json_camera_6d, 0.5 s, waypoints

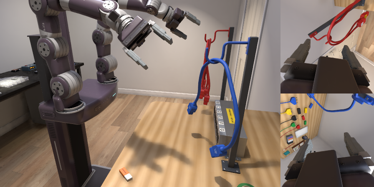R 47 -122 568, 66 66 -35, 70 -71 -3, 94. L 257 -323 975, 87 43 25, -44 43 79, 94. Base. Camera 540, -3 -93 -37
{"right": {"position": [0.047, -0.122, 0.568], "rotation": [0.272, 0.225, 0.936, 0.700, -0.713, -0.032], "gripper": 0.094}, "left": {"position": [0.257, -0.323, 0.975], "rotation": [-0.228, 0.793, -0.565, -0.440, 0.434, 0.786], "gripper": 0.094}, "base": [0.000, 0.000, 0.000]}

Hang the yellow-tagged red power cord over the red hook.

{"done": true}
